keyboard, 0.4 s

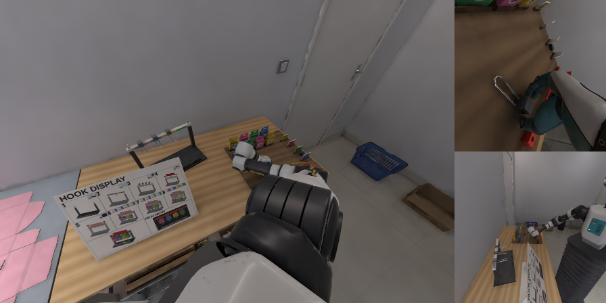R 203 699 512, 25 91 -34, 80 0 60, 41, tips 15 18 124, 23 75 125, 6 75 125, -10 40 66, -21 40 60. Base. Head -56 46. Camera 732, 0 72 69, 100 0 0

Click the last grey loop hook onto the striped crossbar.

> a1 w1
